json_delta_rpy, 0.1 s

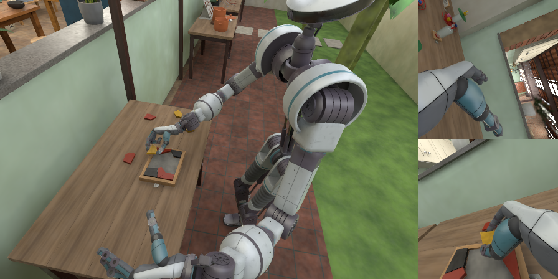R 608 -101 74, 42 70 -57, 89 -45 11, 23, tips 21 27 153, 22 86 155, 9 55 80. L 607 475 347, 59 -80 13, -80 -54 26, 119, tips 21 13 152, 30 -130 154, 6 -130 154. Base. Camera 474 748 949, -14 -72 -68, -99 11 9

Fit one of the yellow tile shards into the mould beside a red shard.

{"right": {"position": {"x": -3.4, "y": 4.6, "z": -3.4}, "rotation": {"roll": -0.2, "pitch": -0.1, "yaw": 1.1}, "grip": 0.07}}
